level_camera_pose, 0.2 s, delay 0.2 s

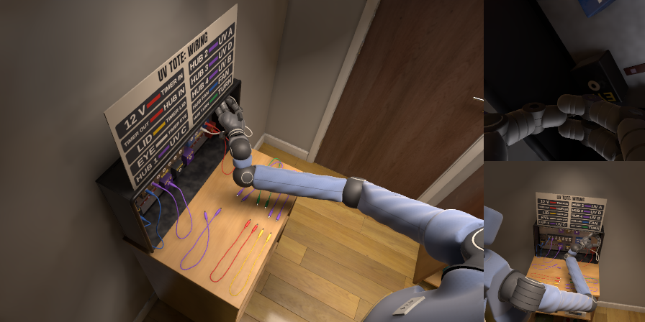R -9 844 965, -24 -7 97, -77 -60 -23, 0, tips 0 -9 160, 15 2 159, -15 4 160. Base. Camera 1132, 5 79 61, 100 -7 0
R498711491476493597423440477000t500500500i500500500m500500500 B500500500

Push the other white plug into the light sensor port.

R496712492476493597423440477000t500506496i500497498m500496498
